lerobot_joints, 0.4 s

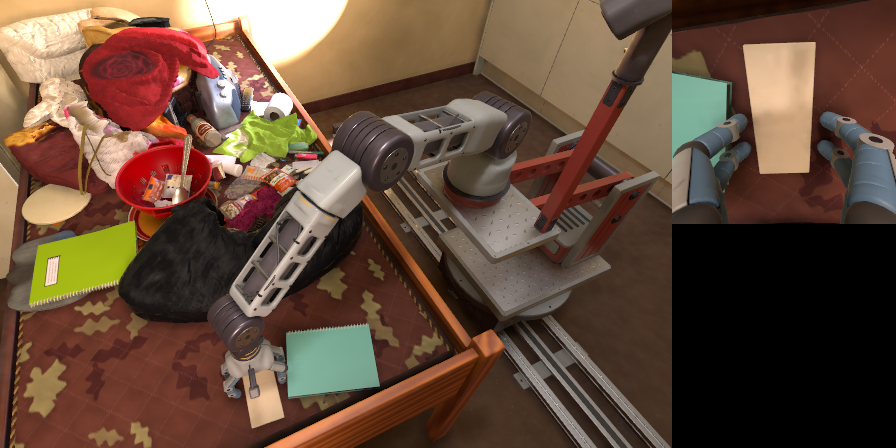R joints -16 67 63 0 50 22, 1007 205 615, 0 1 -100, 100 -10 0, 81, tips 18 -49 147, 18 49 147, -18 48 147, -18 -49 147. Torso joints 266. Base. Camera 981 592 1504, -26 -61 -74, -91 40 -1
{"j1.pos": -16.5, "j2.pos": 66.7, "j3.pos": 63.4, "j4.pos": 0.4, "j5.pos": 49.7, "j6.pos": 21.9, "grip.pos": 64, "thumb_x.pos": 18.4, "thumb_y.pos": -48.7, "thumb_z.pos": 147.1, "index_x.pos": 18.4, "index_y.pos": 48.6, "index_z.pos": 146.9, "middle_x.pos": -18.4, "middle_y.pos": 48.4, "middle_z.pos": 146.8, "ring_x.pos": -18.4, "ring_y.pos": -48.8, "ring_z.pos": 146.7, "t1.pos": 266.1, "forward.pos": 0.0, "left.pos": 0.0, "turn_left.pos": 0.0}

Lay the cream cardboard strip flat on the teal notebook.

{"j1.pos": -16.5, "j2.pos": 66.7, "j3.pos": 63.5, "j4.pos": 0.4, "j5.pos": 49.6, "j6.pos": 21.9, "grip.pos": 60, "thumb_x.pos": 18.4, "thumb_y.pos": -44.2, "thumb_z.pos": 147.1, "index_x.pos": 18.4, "index_y.pos": 45.1, "index_z.pos": 146.8, "middle_x.pos": -18.4, "middle_y.pos": 45.1, "middle_z.pos": 146.8, "ring_x.pos": -18.4, "ring_y.pos": -45.5, "ring_z.pos": 146.7, "t1.pos": 266.0, "forward.pos": 0.0, "left.pos": 0.2, "turn_left.pos": 0.0}
